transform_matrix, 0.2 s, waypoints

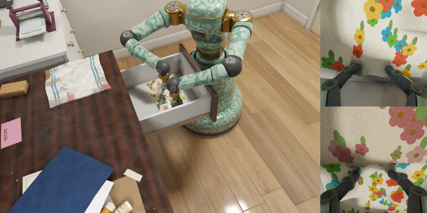R 426 -77 563, 14 15 -98, -73 69 0, 35, tips 0 -23 98, 0 23 98. L 511 14 563, 13 14 -98, -72 69 0, 29, tips 0 20 97, 0 -21 97. Camera 1202 358 1528, -55 -35 -76, -43 90 -10
right matrix: -0.671 -0.727 0.143 0.426 -0.713 0.686 0.146 -0.077 -0.204 -0.004 -0.979 0.563; gripper: 0.035; thumb: 0.000 -0.023 0.098; index: 0.000 0.023 0.098
left matrix: -0.677 -0.724 0.131 0.511 -0.710 0.690 0.140 0.014 -0.192 0.002 -0.981 0.563; gripper: 0.029; thumb: 0.000 0.020 0.097; index: 0.000 -0.021 0.097

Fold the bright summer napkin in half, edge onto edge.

right matrix: -0.672 -0.727 0.142 0.426 -0.712 0.687 0.147 -0.077 -0.205 -0.002 -0.979 0.585; thumb: 0.000 -0.021 0.097; index: 0.000 0.023 0.099
left matrix: -0.677 -0.724 0.131 0.512 -0.710 0.690 0.141 0.013 -0.193 0.002 -0.981 0.586; gripper: 0.031; index: 0.000 -0.022 0.097
